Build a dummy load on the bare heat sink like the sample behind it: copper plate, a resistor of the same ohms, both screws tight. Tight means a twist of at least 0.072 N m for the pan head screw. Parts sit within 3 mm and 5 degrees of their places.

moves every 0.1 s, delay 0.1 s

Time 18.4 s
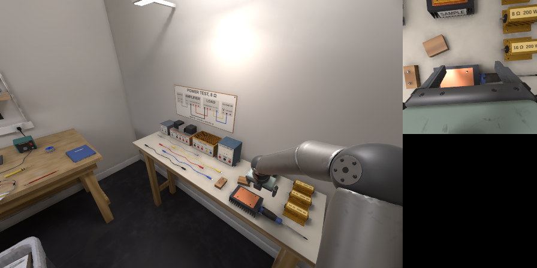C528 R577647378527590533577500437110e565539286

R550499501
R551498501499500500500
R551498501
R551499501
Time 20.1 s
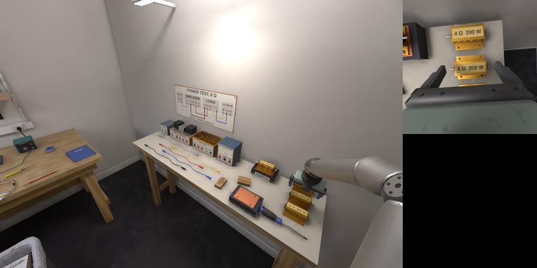C528 R626652379526591532577500437110e590552286

R500516500
R500519499
R500516500
R500509500
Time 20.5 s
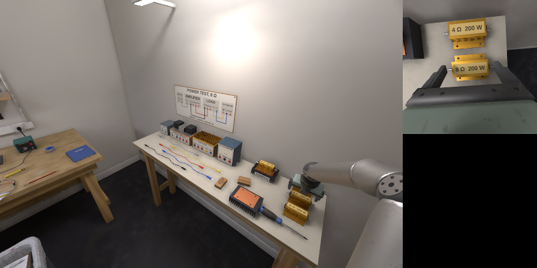C528 R626659379526591532577500437106e591554289

R500504500
hold
hold
hold
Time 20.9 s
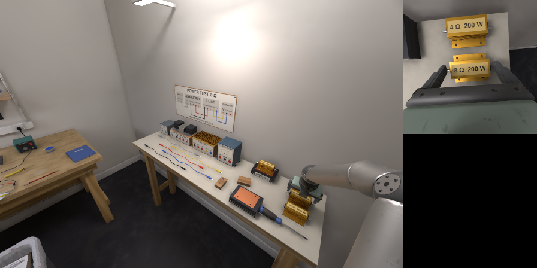C528 R626661379526591532577500437106e591555289

R500500500500500500460
R500500500500500500460
R500500500500500500460
R500500500500500500490
R500497500500500500490
R500490500500500500490
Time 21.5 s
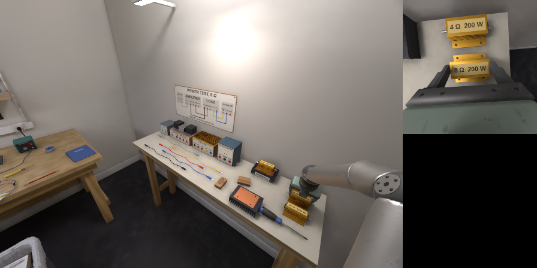C528 R626661379526591532577500436089e591555289

R499480500
R498470500
R494466500
R488469499
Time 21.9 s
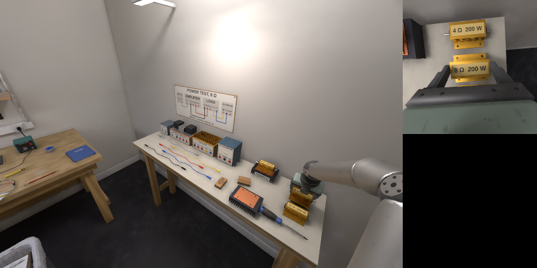C528 R625651379526591532577500436089e589550285

R479476500
R471482500
R462488499
R454494498e479488498
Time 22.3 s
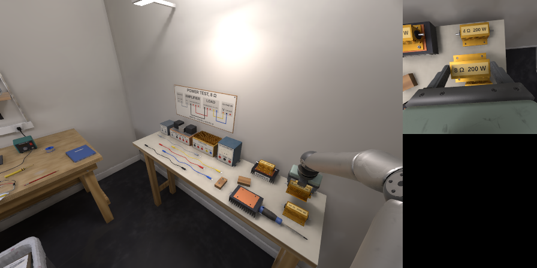C528 R615642379526591532577500436089e581544282

R450498499
R448499499
R447498499
R448499498
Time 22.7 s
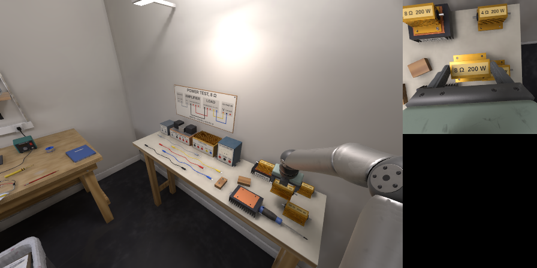C528 R593641378526591532577500436089e571540283

R448499498
R447499499
R449500499
R455502499
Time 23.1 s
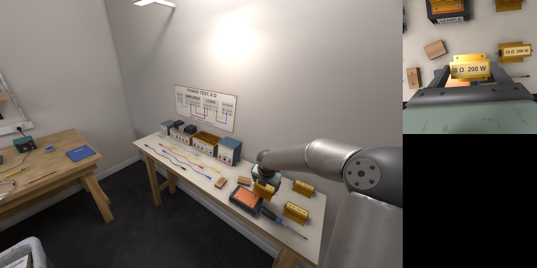C528 R570641378526591532577500436089e561537284

R465505499
R477510499
R489511499
R497508500
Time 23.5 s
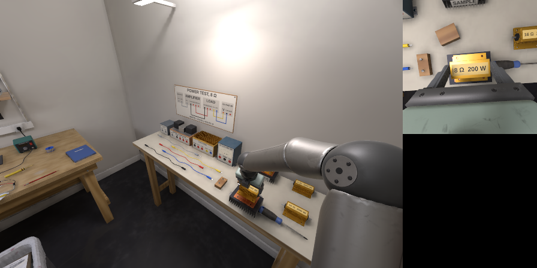C528 R557644377526591532577500436089e558538286

R500504500
R500501500
hold
hold
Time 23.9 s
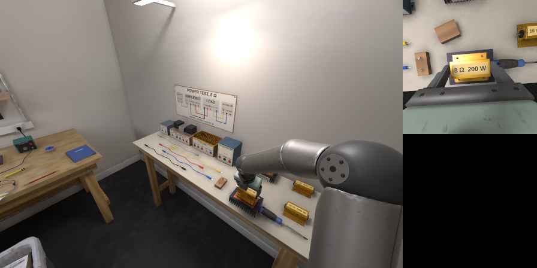C528 R556647377526591532577500436089e557539288

R500502499
R500504499
R499506500
R499505500
R500504500
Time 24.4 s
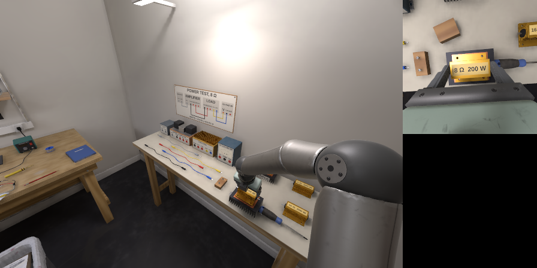C528 R556649377526591532577500437089e557539290

hold
hold
R500502500500500500516
hold
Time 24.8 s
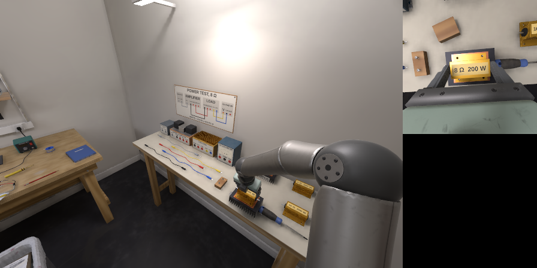C528 R556650377526591532577500437090e558540290

hold
R500500499
hold
hold
R500492499
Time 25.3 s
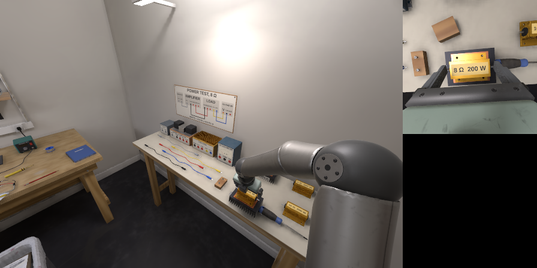C528 R556650377526591532577500437105e557540290

R498484499500500500460
R493479503499500501460
R487479508496500503460
R478487518493500505460
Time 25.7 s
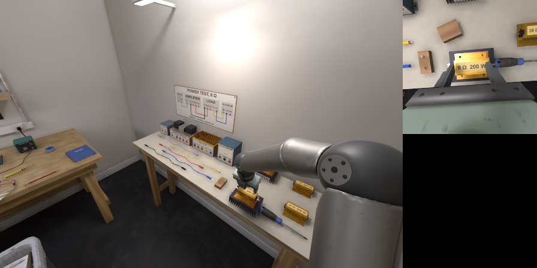C528 R553642378524592529577500437060e557538287

R470499526491500507500
R465508533490500509500
R464511534489500510500
R463512534489500510500
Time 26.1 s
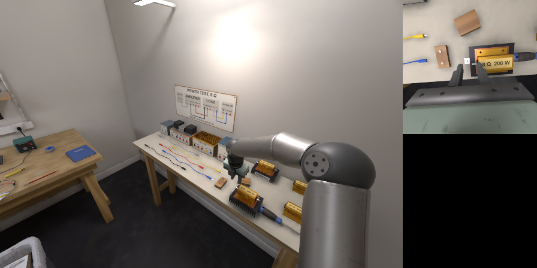C528 R539644391512598515577500436029e560550305

R466514532490500509500
R473517526492500507500
R480521520494500505500
R488522511497500503500
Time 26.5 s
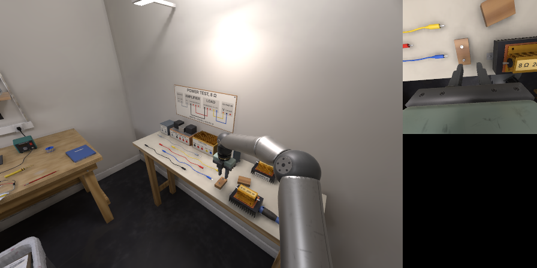C528 R526651403501600501577500436029e557567321

R495521505499500502500
R499514502
R500509501
R500504500
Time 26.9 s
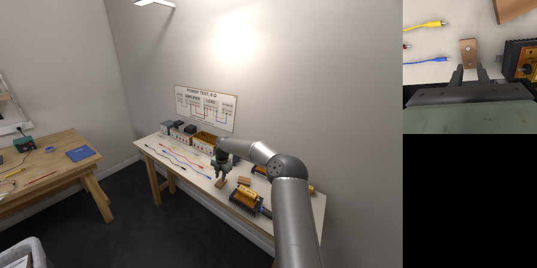C528 R525658404500600500577500437029e556571324

hold
R500500500
hold
R500501499500500500496
R500504499
R500508500500500500496
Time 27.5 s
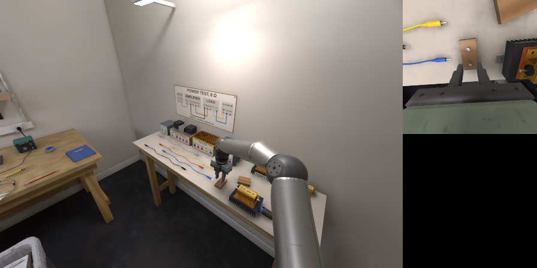C528 R525659404500600500577500437025e556572324

R500513500
R499514499e503507504
R499510499
R500506500
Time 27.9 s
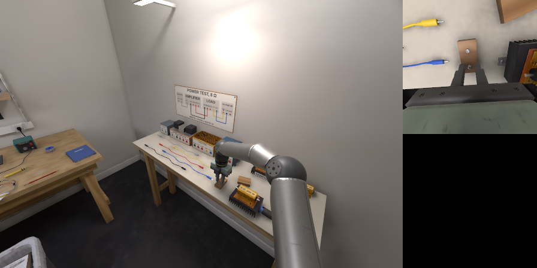C528 R524663404500600500577500437022e557573325

hold
R500501500500500500497
R501500500500500500496
R501500500500500500496
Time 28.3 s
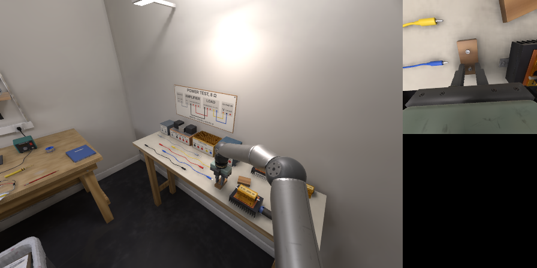C528 R524665404500600500577500437018e557574326

hold
R500500500500500500496
hold
R500500500500500500497
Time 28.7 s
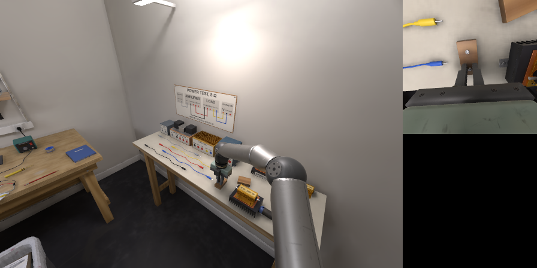C528 R525665404500600500577500437011e557574325

hold
R499500500500500500497
hold
R500500500
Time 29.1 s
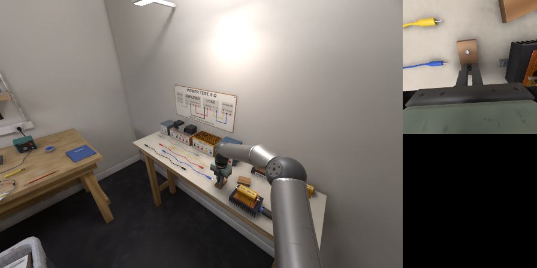C528 R524665404500600500577500437008e557574326

hold
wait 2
R500497500
R500494500
R500486500
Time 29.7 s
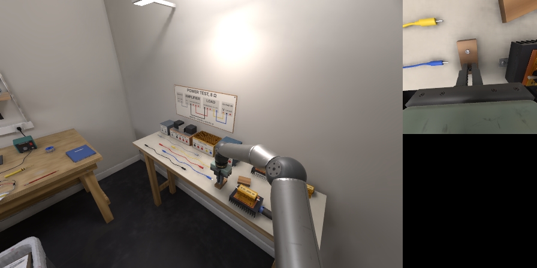C528 R525664404500600500577500437008e557574325

R501477500
R503469498
R507466496
R515471493
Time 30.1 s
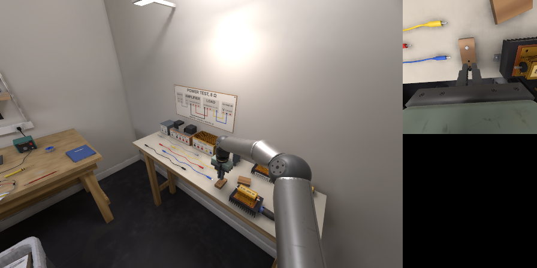C528 R526651403500600500577500437008e558568321

R523478490
R532487485
R538493482
R538499482
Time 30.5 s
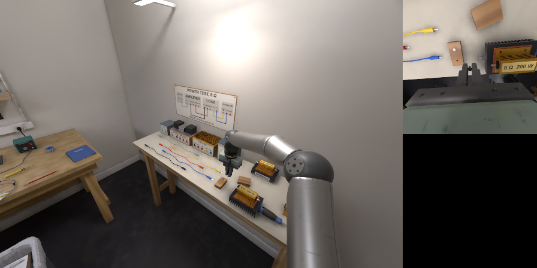C528 R539645397500600500577500437008e565561314

R535503483
R529507485
R523510487
R514513491
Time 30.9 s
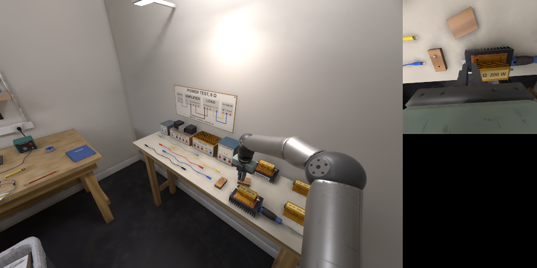C528 R552648390500600500577500437008e572557307

R508515494
R504515496
R501514497
R499510499
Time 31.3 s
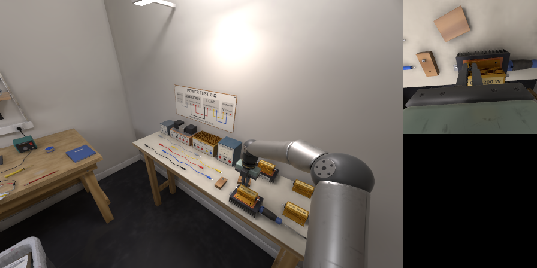C528 R555653388500600500577500436008e574558307

R499506500
hold
hold
hold
R499502500
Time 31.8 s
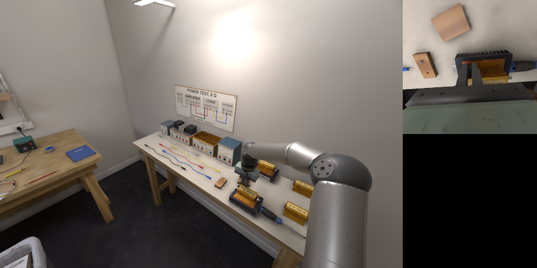C528 R555655388500600500577500437008e574559308

R499504500
R500506500
R500506500
R500505500
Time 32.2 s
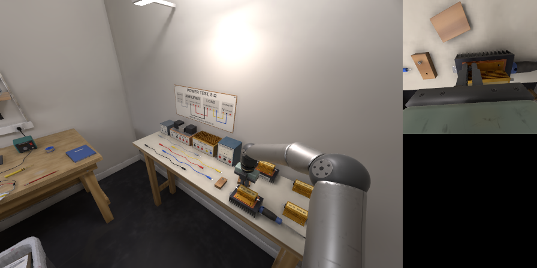C528 R554658388500600500577500437008e574560309

hold
R500501500
R500501500500500500510
hold
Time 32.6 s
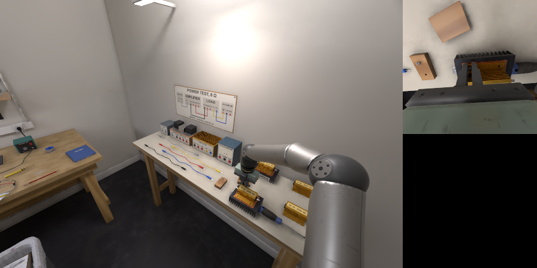C528 R554658388500600500577500437016e574560309

hold
hold
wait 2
R500492500
R500483501
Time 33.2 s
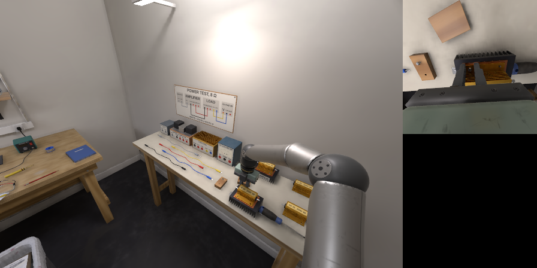C528 R554658388500600500577500437018e574560309

R501472501500501500500
R501466502500503500512
R498468504500511500500
R495476507500521500500
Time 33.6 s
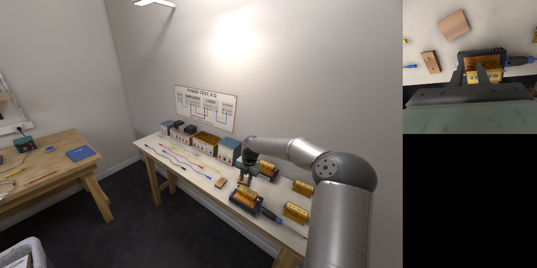C528 R554644389500600500572500431030e572555306

R492488509500533500500e489499504
R490496509500542500500
R488502511500548500500
R486504512500552500500
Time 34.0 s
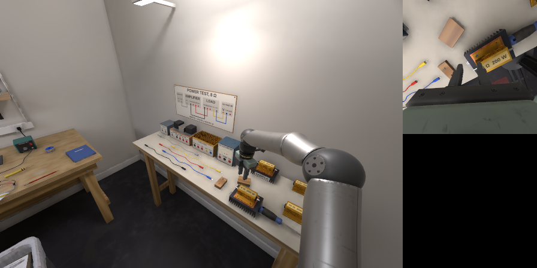C528 R550641393500600500520500402030e565555308

R486506511500553500500
R486506511500553500500
R485505511500552500500
R485505512500552500500
